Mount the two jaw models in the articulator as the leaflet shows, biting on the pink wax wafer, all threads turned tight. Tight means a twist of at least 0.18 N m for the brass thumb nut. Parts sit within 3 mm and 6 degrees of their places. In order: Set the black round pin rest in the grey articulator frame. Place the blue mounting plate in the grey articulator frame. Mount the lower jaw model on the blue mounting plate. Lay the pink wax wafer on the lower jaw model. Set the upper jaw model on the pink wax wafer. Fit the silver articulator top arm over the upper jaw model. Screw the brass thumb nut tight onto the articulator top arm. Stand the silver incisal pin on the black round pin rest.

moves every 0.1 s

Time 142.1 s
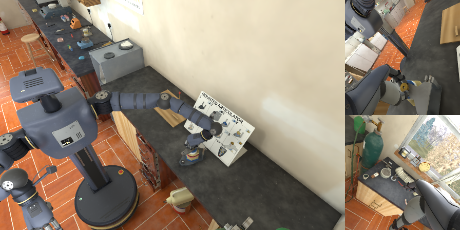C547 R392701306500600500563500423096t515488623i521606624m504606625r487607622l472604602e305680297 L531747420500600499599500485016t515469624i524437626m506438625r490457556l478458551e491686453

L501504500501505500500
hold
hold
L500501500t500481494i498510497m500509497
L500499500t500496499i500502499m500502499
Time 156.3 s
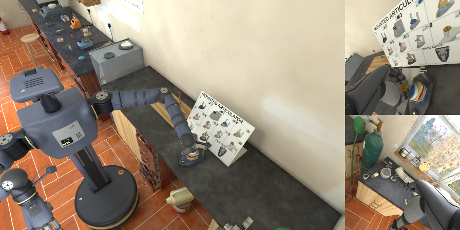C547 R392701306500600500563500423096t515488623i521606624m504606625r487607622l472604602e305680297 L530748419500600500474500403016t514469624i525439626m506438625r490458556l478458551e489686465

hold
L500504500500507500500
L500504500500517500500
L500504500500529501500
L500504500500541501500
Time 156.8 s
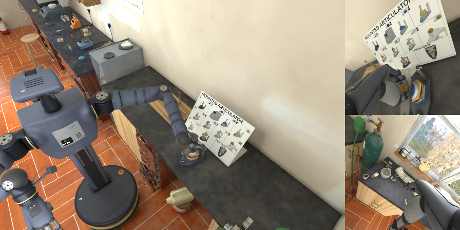C547 R392701306500600500563500423096t515488623i521606624m504606625r487607622l472604602e305680297 L530748419500600500452500412016t514469624i525439626m506438625r490458556l478458551e488686470

L500504500500548500500
L500504500500550500500
L500505500500550501500
L500505500500550501500
L500504501500550500500
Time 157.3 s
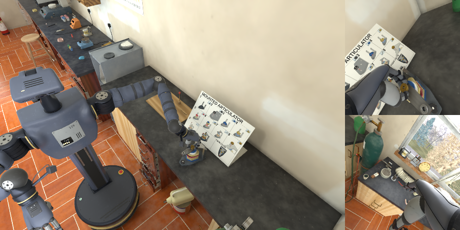C547 R392700306500600500563500423096t515488623i521606624m504606625r487607622l472604602e305680297 L530748419500600501400500493016t514470624i525439626m506438625r490458556l478458551e480685491

L499504501500550500500
L499504500500547500500t505473489r500499500
L500504500499543501500
L500504500499540501500
L500504500500537500500e495502506
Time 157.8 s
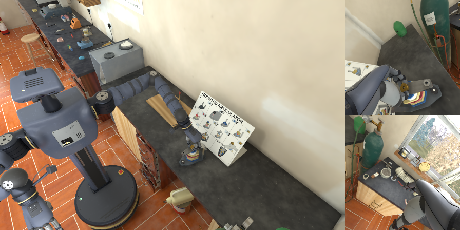C547 R392700306500600500563500423096t515488623i521606624m504606625r487607622l472604602e305680297 L530748419500600500426500567016t515470624i525439626m506438625r490457556l478458551e471684503

L500504500500535500500
L500504501500533501500
L500504500500530501500
L500504500500525500500
L499504500499515500500
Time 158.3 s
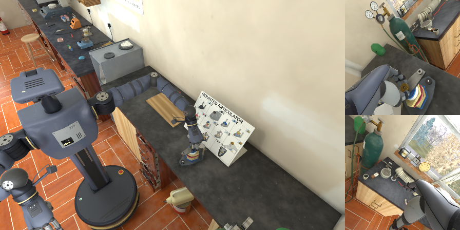C547 R392700306500600500563500423096t515488623i521606624m504606625r487607622l472604602e305681297 L530748419501600500470500595016t517470624i525439626m506439624r490457556l478458551e473685501

Lt502473490m500510496
hold
hold
L499504500501515501500t502470487i496517493m500511495
L499503500501527501500t502468487i496518493m500512495
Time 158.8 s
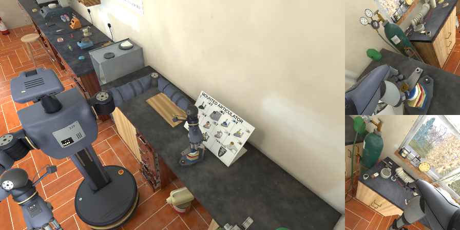C547 R392700306500600500563500423096t515488623i521606624m504606625r487607622l472604602e305681297 L530748420500600500485501599016t517470624i524439626m506439625r490457556l478458551e474685500

L499503500500521500500t502468486
L499503500500508500500
hold
hold
L499503500501515501500
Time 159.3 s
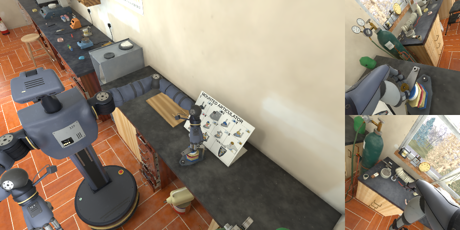C547 R392701306500600500563500423096t515488623i521606624m504606625r487607622l472604602e305681297 L530747420501600499499501600016t518470624i524438626m506439625r490457556l478458551e476686497

L499503500501527501500
L499503500500521500500t499468486
hold
hold
L499503500501501501500t496468487m500511495
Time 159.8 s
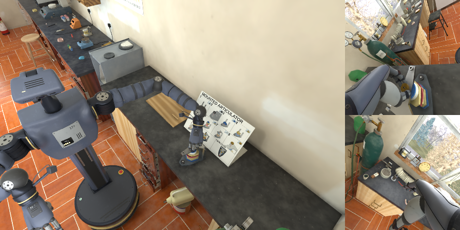C547 R392701306500600500563500423096t515488623i521606624m504606625r487607622l472604602e305681297 L530747420501600499523501597016t520470624i523438626m506439625r490457556l478458551e479686492

hold
hold
L499503501501515500500t495468486
L499503501501527500500
L499503500500521501500
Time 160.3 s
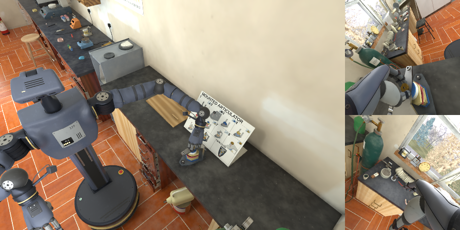C547 R392701306500600500563500423096t515488623i521606624m504606625r487607622l472604602e305681297 L530748419500600500544500590017t519470624i523438626m506439625r490457556l478458551e482687487

L499503500500509501500
Lt494468486
hold
L499503500501503500500
L499503500501515500500
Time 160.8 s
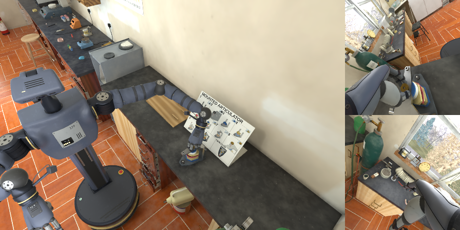C547 R392701306500600500563500423096t515488623i521606624m504606625r487607622l472604602e305681297 L530747420500600500550500586017t519470624i523438626m506439625r490457556l478458551e483688485

L499503500500526500500
L500503499500521500500t493468486i498518493
hold
L499502500
hold
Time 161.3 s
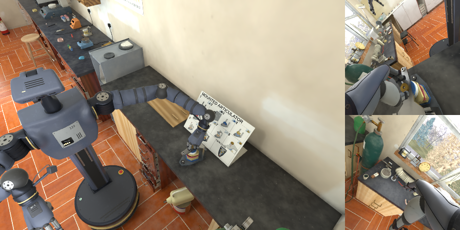C547 R392701306500600500563500423096t515488623i521606624m504606625r487607622l472604602e306681297 L530748420501600499568500573016t515470624i525439626m506440625r490457556l478458551e486689478

L499502500501504501500
L499502500501516501500e505498483
L499502500500526500500
L498502500500520500500
L498502500501509500500
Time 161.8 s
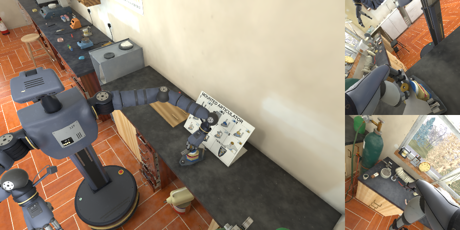C547 R392701306500600500563500423096t515488623i521606624m504606625r487607622l472604602e305680297 L530748419500600499584500555016t516470624i525439626m506440624r490457556l478458551e488689471

Li496517493m500509496
hold
L499502500500499500500t495467485i496518493
L499502500501488500500t496466484i496519493m500510496
L499502500501478500500
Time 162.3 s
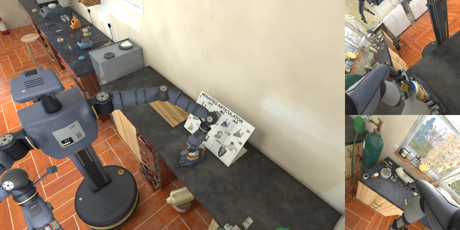C547 R392701306500600500563500423096t515488623i521606624m504606625r487607622l472604602e305680297 L530748419500600500577499564015t515470624i526439626m506440625r490457556l478458551e487689472

L499502501500483501500i495518493
hold
Lt501467485m500513494
hold
L499502499500499499500
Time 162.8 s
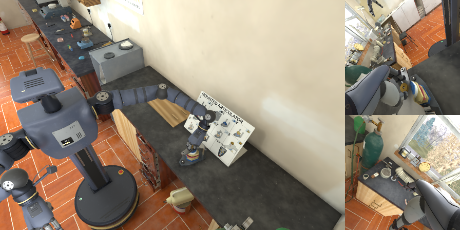C547 R392701306500600500563500423096t515488623i521606624m504606625r487607622l472604602e305680297 L530748420500600500570500572015t512469623i525439626m506439625r490457556l478458551e486688477

L499502500500492499500
L500502500501485500500
L500502500501489500500t503467485i496518493
L500502499500496500500
Lt506467486m499515494
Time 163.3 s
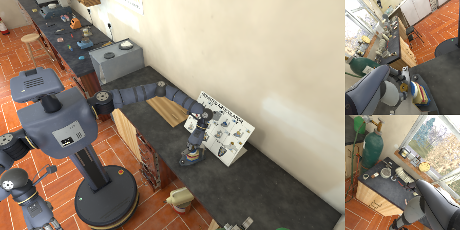C547 R392700306500600500563500423096t515488623i521606624m504606625r487607622l472604602e305680297 L530748420500600499558500582015t510469623i525440625m507438625r490457556l478458551e484688481

hold
L500502500501499500500t507467485
L500502500501492500500
L500502500500485500500
L500502500500488500500t508467485
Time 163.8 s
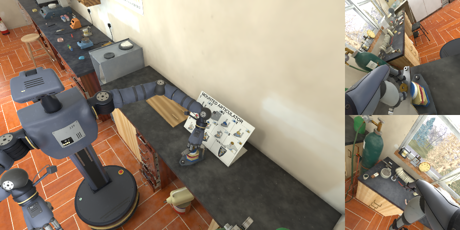C547 R392701306500600500563500423096t515488623i521606624m504606625r487607622l472604602e305680297 L530748420500600500546500589015t508468623i525441625m506437625r490457556l478458551e483688485

hold
Lt512467485m499516493
hold
L500502500500498500500
L500502500500491500500t513466485i496517493
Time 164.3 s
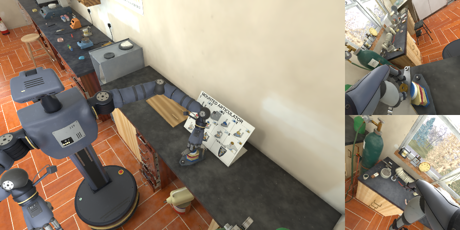C547 R392701306500600500563500423096t515488623i521606624m504606625r487607622l472604602e305680297 L530748420500600499543501590015t508469623i525441625m506437625r490457556l478458551e482687486

L500502499501485500500
L500502499501488500500t515466485
hold
Lt517466484
hold
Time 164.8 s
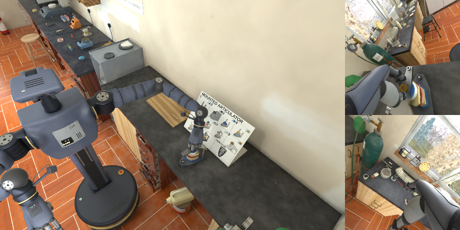C547 R392701306500600500563500423096t515488623i521606624m504606625r487607622l472604602e305680297 L530748420500600500531500595014t507469623i526443625m506437625r490457556l478458551e480687489

L500501500500498500500t518466484
L500502500500490500500
L500502499500484500500t519465483i494517492
L500501500500488500500
hold
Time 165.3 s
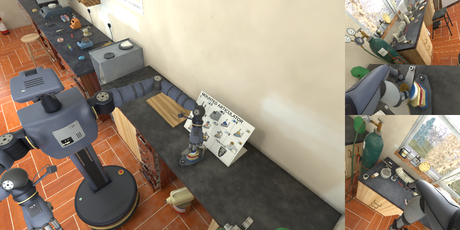C547 R392700306500600500563500423096t515488623i521606624m504606625r487607622l472604602e305680297 L530748420500600499516501599016t518469624i523438626m505440625r490457556l478458551e478686493

L500502499501498500500
Lt505465484i498523491m500510496
Lt500466484m500507497
L497502501500499500500t497468486i498521492m501505498
L497502500500493501500t496470487i496520492m501504498
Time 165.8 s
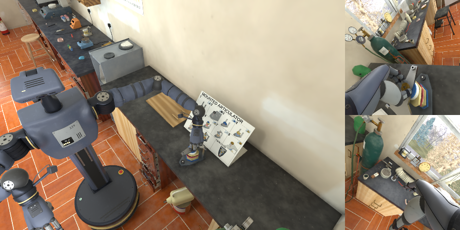C547 R392701306500600500563500423096t515488623i521606624m504606625r487607622l472604602e305680297 L531748419501600499513501599014t525469623i524438626m505443624r490457556l478458551e478686493

L497502500501486501500t495471488i496519492
L497502500501483500500t496472489i497519493m500505497
L498502500501483500500t497473489
L499502499500483500500t498473489
L499502499500482500500
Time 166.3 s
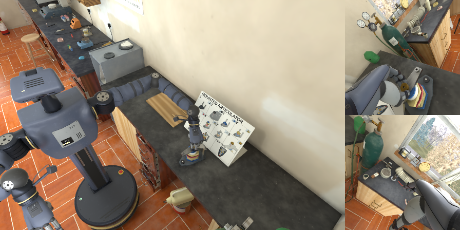C547 R392701306500600500563500423096t515488623i521606624m504606625r487607622l472604602e305680297 L530748419500600499482501598016t517470624i524438626m505439625r490457556l478458551e475685498

L500502500501482500500
L500502500501482500500i497517493e495501507
L500502499500482500500
L501502500500483500500
L501502500500483501500
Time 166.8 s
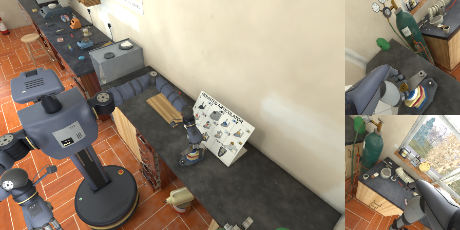C547 R392700306500600500563500423096t515488623i521606624m504606625r487607622l472604602e306681297 L530748419500600500452500587016t514470624i524439625m505438625r490457556l478458551e472684502

L500502500500483501500
L501502500500489500500
hold
hold
L501499500
L501497500501499500500
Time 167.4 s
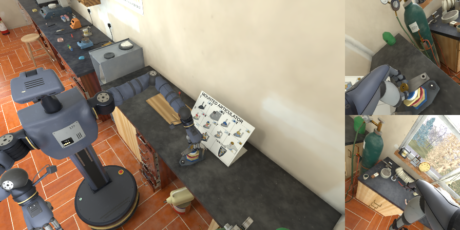C547 R392701306500600500563500423096t515488623i521606624m504606625r487607622l472604602e306681297 L530748419500600500441500581016t514469624i524439625m505438625r490457556l478458551e471684503

L501497501500494500500
L500498501500490500500
L499498501500492500500
L499499501
L500502501
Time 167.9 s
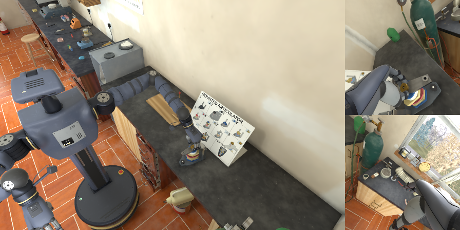C547 R392701306500600500563500423096t515488623i521606624m504606625r487607622l472604602e306681297 L530747420500600500433500574016t515469624i524439625m505438625r490457556l478458551e471684503

L500503500
L499503500
hold
L500503500
hold
hold
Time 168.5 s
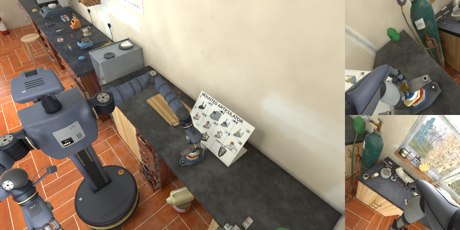C547 R392701306500600500563500423096t515488623i521606624m504606625r487607622l472604602e306681297 L530748420500600499433501574016t515469624i524439625m505438625r490457556l478458551e471684503

L500503500501509500500
L500503501501519500500
L500504501501527501500
L499504501501532501500
L499504500500536501500
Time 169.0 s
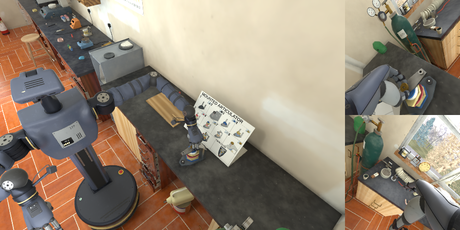C547 R392701306500600500563500423096t515488623i521606624m504606625r487607622l472604602e305681297 L530748420501600500469500595016t517469624i524438626m505439625r490457556l478458551e472684501

L499504500500541501500
L499503500500539500500t501473490i497517494
L499503500500531500500
L499503500501520501500
L499503500501509501500t498473489
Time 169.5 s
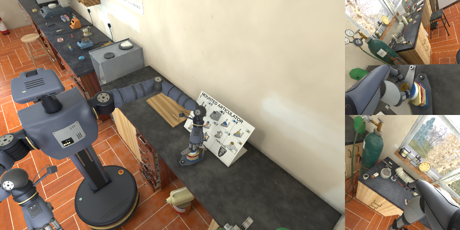C547 R392701306500600500563500423096t515488623i521606624m504606625r487607622l472604602e305681297 L531748420500600499521500598016t519469624i523437626m505440624r490457556l478458551e479687492

hold
hold
L498503500501516500500t496471488i498519493m501508497
L498502500501528500500t496469486i498520492m501509496
L499502500500521500500
